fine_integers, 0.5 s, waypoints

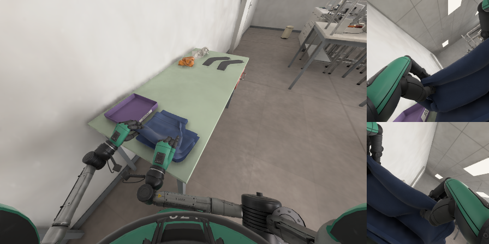R 401 70 912, 78 -22 -58, 56 -17 81, 3, tips 15 30 124, 21 49 125, 4 48 125, -13 47 122, -28 87 110. L 479 210 919, 71 -50 -50, -42 28 -86, 4, tips 16 -33 125, 21 -51 126, 6 -52 126, -13 -49 122, -28 -49 109. Base. Head 0 46. Camera 99 0 1389, 66 0 -75, 0 -100 0
40114,6951,91171,18348,13718,7238,338,1524,3026,12443,2123,4912,12524,409,4816,12532,-1267,4720,12196,-2765,8674,10997,47896,21026,91939,-11085,21126,-12205,403,1616,-3286,12515,2107,-5146,12600,639,-5232,12641,-1323,-4887,12228,-2750,-4886,10936,0,0,0,-11,7993

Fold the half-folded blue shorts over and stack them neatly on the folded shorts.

42576,5044,95053,18889,13718,6806,0,2093,7433,10066,1781,2386,11083,530,3508,11788,-1259,4677,12172,-2734,8774,10961,50633,19277,94573,-11486,21561,-11537,0,2184,-7969,9873,1827,-2412,11219,482,-3794,11864,-1265,-4752,12122,-2759,-4922,10930,6,0,-1,1,7994
